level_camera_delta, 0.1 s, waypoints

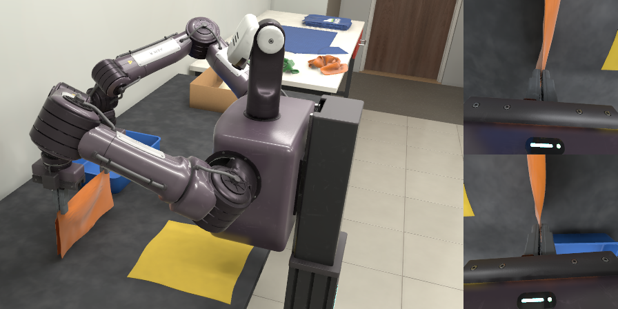R -314 705 1264, -1 100 0, -97 -1 23, 2. L -372 704 1054, -2 100 0, 97 2 -23, 2. Base. Camera 845, 3 45 89, 100 -6 0

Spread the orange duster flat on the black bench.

R459493491500479502498 L506497483500480502498 B500501500
